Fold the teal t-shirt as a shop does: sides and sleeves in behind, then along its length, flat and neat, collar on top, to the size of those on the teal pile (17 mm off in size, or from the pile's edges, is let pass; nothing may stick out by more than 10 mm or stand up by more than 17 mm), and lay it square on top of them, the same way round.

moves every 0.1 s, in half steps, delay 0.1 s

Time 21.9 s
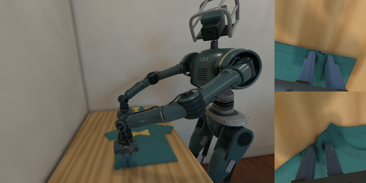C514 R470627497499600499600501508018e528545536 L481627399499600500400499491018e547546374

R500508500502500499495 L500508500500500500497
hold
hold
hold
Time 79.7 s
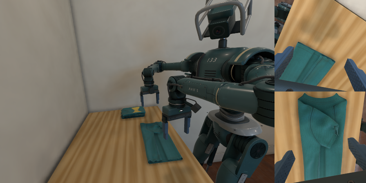C514 R516581481500600500595500531098e544524552 L537584386497600500408497460094e570528318

R478506444500472500500 L509516520500466504500
R480506443498472501496 L508516518502466503495
R480508440498470501500e465500444 L508516518502464503500
R481508437500468500495e465500441 L508518518502464503495
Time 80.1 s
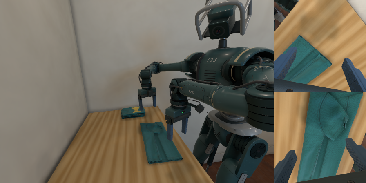C514 R511582469500600500586500551090e535525542 L539587391495600500422496438084e568530320

R483508436500468500500e469498444 L507520521502466503500
R487510436500468500495 L505520522502466503495e483512511
R492510436498468501500 L504518520502468503500
R496512436498466501495 L504520520504468503495
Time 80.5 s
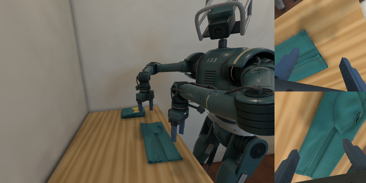C514 R508584455500600500571500570080e528525529 L541591395493600499441495420074e565533323

R499516436500466500500 L506522519504470503500
R500518434499464498494 L503522519504470503495
R502520433499464498500 L505522518504470503500
R503524435499464498495 L503522519502472503496
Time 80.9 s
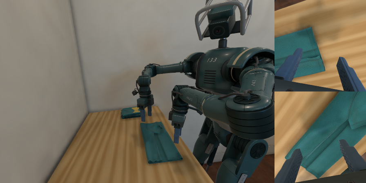C514 R507588440501600500550500586069e524527515 L542596399491600499461496408064e562537326

R504528436501464497500 L503522519502474503500
R505530438501466497495 L503522519504474503496
R504532441498468497500 L504522516503476501500
R504532445498470497496 L503522517503478501497
